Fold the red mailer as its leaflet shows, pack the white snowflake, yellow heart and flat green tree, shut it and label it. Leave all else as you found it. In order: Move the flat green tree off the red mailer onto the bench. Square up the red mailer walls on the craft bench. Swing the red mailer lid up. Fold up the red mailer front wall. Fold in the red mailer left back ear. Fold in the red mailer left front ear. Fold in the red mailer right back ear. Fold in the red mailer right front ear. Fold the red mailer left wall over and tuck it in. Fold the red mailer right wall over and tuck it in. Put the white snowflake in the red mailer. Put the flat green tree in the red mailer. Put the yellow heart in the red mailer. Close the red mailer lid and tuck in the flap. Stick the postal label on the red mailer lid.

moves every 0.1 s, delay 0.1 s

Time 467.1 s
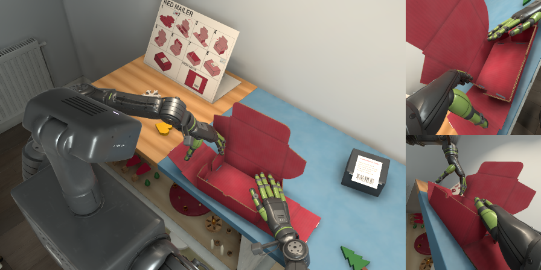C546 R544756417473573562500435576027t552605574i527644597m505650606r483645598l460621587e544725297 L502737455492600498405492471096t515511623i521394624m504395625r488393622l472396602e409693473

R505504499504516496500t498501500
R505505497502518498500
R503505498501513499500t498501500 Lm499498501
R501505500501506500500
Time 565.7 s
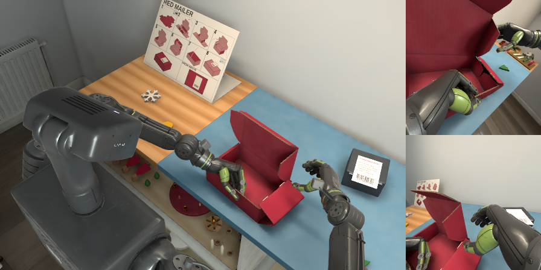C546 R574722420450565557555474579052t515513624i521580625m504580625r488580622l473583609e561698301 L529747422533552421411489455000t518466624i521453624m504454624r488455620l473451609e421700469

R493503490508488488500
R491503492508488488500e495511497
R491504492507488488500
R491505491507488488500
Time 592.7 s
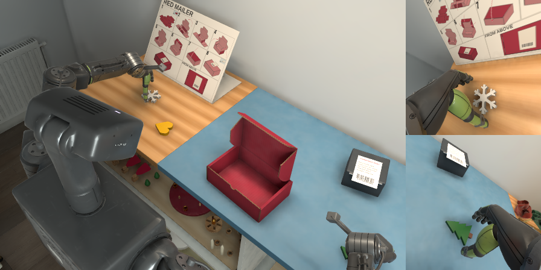C546 R610748370500600500584500554075t515501624i521591626m504592625r488592622l473594608e558691286 L446748554500600500491500400096t515512623i521395624m504394625r488394622l473399604e395678474

L506520498
L502517499
L500509499
hold
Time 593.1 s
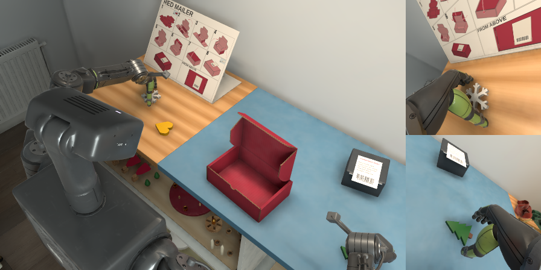C546 R610748370500600500584500554075t515501624i521591626m504592625r488592622l473594608e558691286 L449756554500600500491500400096t515511624i521397625m504397625r488396622l472398604e399682474

hold
R499499500
Lt500491501i500506501m500507501r500505500l500505503
L498501499t500485501i500513501m500513501r500511500l500510505
L498499499r500511500l500510505
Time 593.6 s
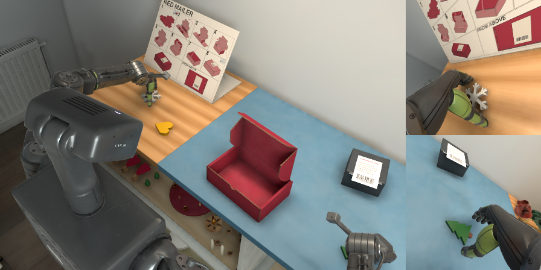C546 R610748370500600501584500554075t515501624i521591626m504592625r488592622l473594608e558691286 L449756554500600501491501400096t515509624i520398625m504396625r488397622l472399604e399683474

Lt500488500i501509499m500512500r500511500l500511503
L499500498t499488500i501508499m500512500r500511500l500511501
Lt500487500i500509500m500512500r500512500l500510500
Lt500487500i500512500m500512500r500512500l500506499
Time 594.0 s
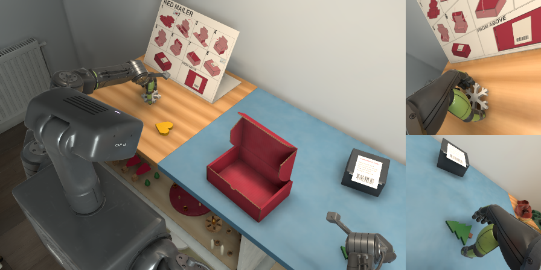C546 R610748370500600500584500554075t515501624i521591626m504592625r488592622l473594608e558691286 L449756554500600501491500400068t515494624i521413625m504410625r488411622l473415610e399682474

Lt500501500i500499500m500512500r500512500l500509499
Lt500496500i500501500m500500499r500501500l500497500
Lt500489499i500503499m500499499r500500499
Lt500482499i500507500m500500499
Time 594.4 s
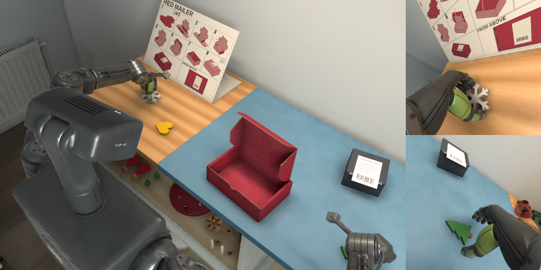C546 R610748370500600500584500554075t515501624i521591626m504592625r488592622l473594608e558691286 L449756554500600500491500400062t516494625i521416626m504419626r487422622l473424609e399682474

Lt501484499r500502499
Lt500483499i500509500m500504500r500502500l500502500
hold
hold
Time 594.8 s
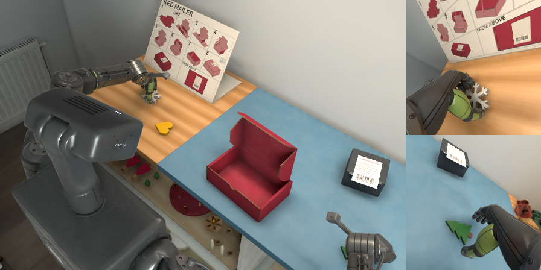C546 R610748370500600500584500554075t515501624i521591626m504592625r488592622l473594608e558691286 L449756554500600500491500400059t515491624i521416626m504417625r487419621l473418609e399682474

Lt501487498i499508499m500506500r500502500l500505500
Li499509499m500506500l500506500
Lt501488498i499510499r500502500
Li500510499m500506499l500503500
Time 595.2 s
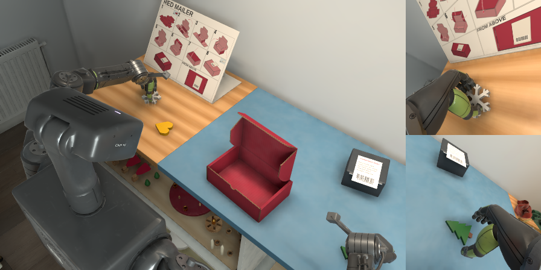C546 R610748370500600500584500554075t515501624i521591626m504592625r488592622l473594608e558691286 L449756554500600500491500400044t515481624i521422625m504421625r487422621l473423609e399682474

Lt501488498r500502500
Lt501487498
hold
hold
Lr500502500
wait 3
L499478498
L501458494500501500500
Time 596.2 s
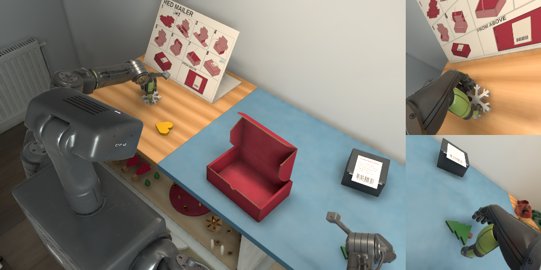C546 R610748370500600500584500554075t515501624i521591626m504592625r488592622l473594608e558691286 L449756554500600500491500400044t515481624i521423625m504422625r487425622l473426609e399682474

L509459480500503500500e483479498
L517474464500505500500e484484498
L522485456500506500500e486491497
L523491453500506500500e491494498
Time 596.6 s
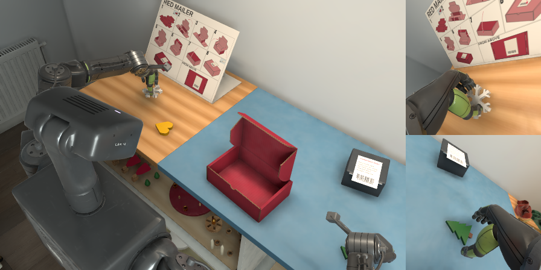C546 R610748370500600500584500554075t515501624i521591626m504592625r488592622l473594608e558691286 L453741545500600500487500401044t515481624i521423625m504423625r487425622l473426609e391675473

L524494452500506500500
L524494453499506500500
L523495453499507500500
L524495453499507500500
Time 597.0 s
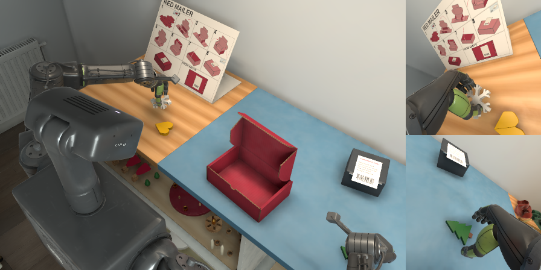C546 R610748370500600500584500554075t515501624i521591626m504592625r488592622l473594608e558691286 L463738525500600501478501402044t515481624i521423625m504423625r487425622l473426609e387673472

L524494453499506500500e509494502
L523494453500506500500
L523494453500507500500
L523495453499507500500
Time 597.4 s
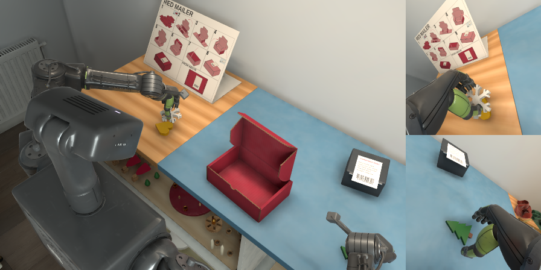C546 R610748370500600500584500554075t515501624i521591626m504592625r488592622l473594608e558691286 L474736504500600501468501405044t515481624i521423625m504423625r487425622l473426609e390671473

L523495454499506500500
L523494453500506500500e527494503
L523494453500507500500
L523494453499507500500
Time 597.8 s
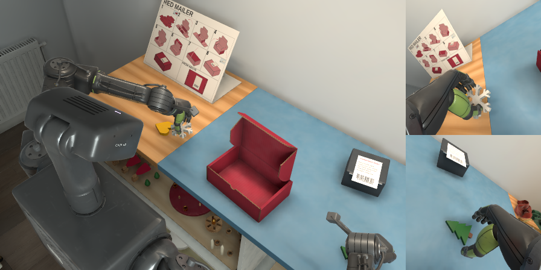C546 R610748370500600500584500554075t515501624i521591626m504592625r488592622l473594608e558692286 L485734483500600501459501409044t515481624i521423625m504423625r487425622l473426609e399670474

L524494454499508500500
L524495454500510500500
L524495456500514500500e533494497
L525495459500517500500
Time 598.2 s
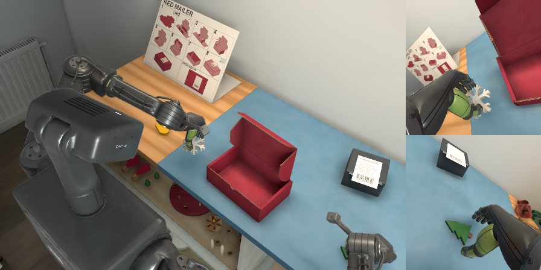C546 R610748370500600500584500554075t515501624i521591626m504592625r488592622l473594608e558692286 L496732463500600500448500415044t515481624i521423625m504423625r487425622l473426609e414669474

L528496462500517500500
L531499464499517500500
L536501466499516500500e537500490
L540502472500514500500
